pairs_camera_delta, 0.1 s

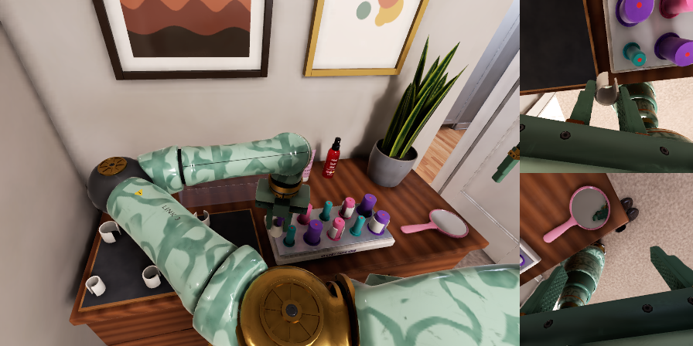R 659 16 645, -6 76 64, 99 11 -4, 110. L 42 123 616, -7 77 64, 99 14 -7, 28. Base. Camera 638, 6 -76 -64

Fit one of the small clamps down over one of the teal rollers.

R: position x=+0 y=+0 z=+0 rotation rx=+0.0 ry=+0.0 rz=+0.1 | L: position x=+52 y=-8 z=+15 rotation rx=+0.5 ry=+1.4 rz=+0.7 grip=-28 | base forward=+0 left=+0 turn_left=+0.0
